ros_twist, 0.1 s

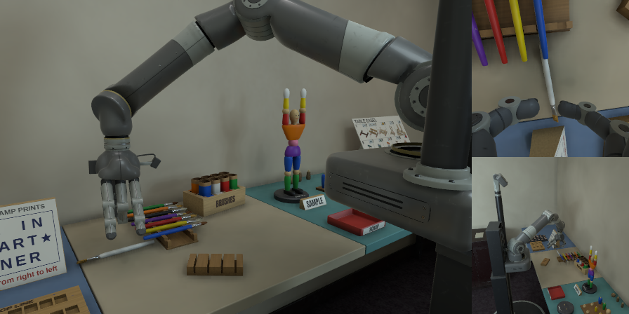R 505 487 87, -6 3 -100, -100 5 6, 23, tips 0 -27 158, 30 123 158, 0 20 159, -30 124 158. Base. Camera -312 593 403, 87 -45 -20, -46 -89 0

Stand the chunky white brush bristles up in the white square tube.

twist: {linear: {x: -0.004, y: 0.033, z: -0.053}, angular: {x: -0.06, y: -0.03, z: 0.58}}
gripper: {position: 0.021}
thumb: {thumb_x: 0.000, thumb_y: 0.011, thumb_z: -0.001}
index: {index_x: 0.000, index_y: 0.000, index_z: 0.000}
middle: {middle_x: 0.000, middle_y: 0.000, middle_z: 0.000}
ring: {ring_x: 0.000, ring_y: 0.005, ring_z: -0.009}
cmd_vel: {linear: {x: 0.000, y: 0.000}, angular: {z: 0.00}}
